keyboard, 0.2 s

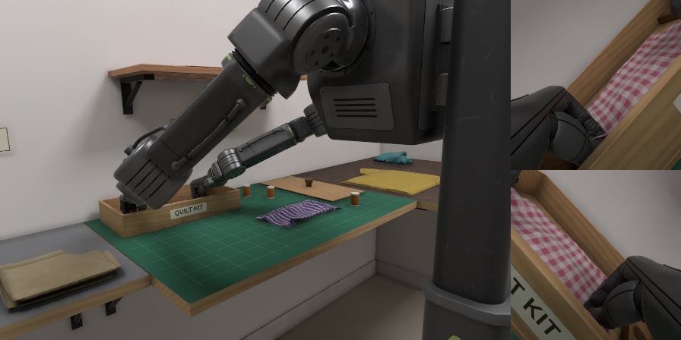R -192 311 1054, -21 96 16, -77 -27 58, 0, tips 10 29 106, 16 39 104, 4 40 106, -11 38 102, -23 40 92. L -333 311 932, -12 96 23, 46 26 -85, 0, tips 12 -29 104, 15 -40 104, 3 -36 104, -11 -39 103, -23 -40 92. Base. Camera 336, 0 19 98, 100 2 0

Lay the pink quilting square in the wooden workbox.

R> thumb -1 -14 5 index 2 11 4 middle -1 11 3 ring 0 8 1 little -2 7 1 L> thumb -2 9 2 index 1 -10 4 middle 0 -10 2 ring 0 -6 0 little -2 -7 1
